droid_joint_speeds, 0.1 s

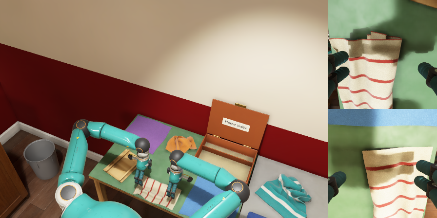R joints 129 64 -83 118 103 -84 -99, 445 -104 63, 0 1 -100, -100 -1 0, 92, tips 0 -58 146, 12 52 147, -12 51 147. L joints 132 59 -85 116 -77 83 85, 444 71 64, 1 0 -100, 100 0 1, 92, tips 0 57 146, 12 -52 147, -12 -53 147. Torso joints 299. Base. Camera -341 -406 1336, 68 32 -66, 43 -90 0

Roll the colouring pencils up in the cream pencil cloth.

[-0.01, -0.07, 0.00, -0.04, -0.02, 0.01, 0.03, 0.36, 0.000, 0.024, 0.002, 0.000, 0.027, 0.002, 0.000, -0.021, 0.002, -0.01, -0.13, -0.01, -0.06, -0.03, -0.02, 0.07, 0.36, 0.000, -0.026, 0.000, 0.000, -0.026, 0.002, 0.000, -0.052, 0.002, 0.000, 0.000, 0.000, 0.00]
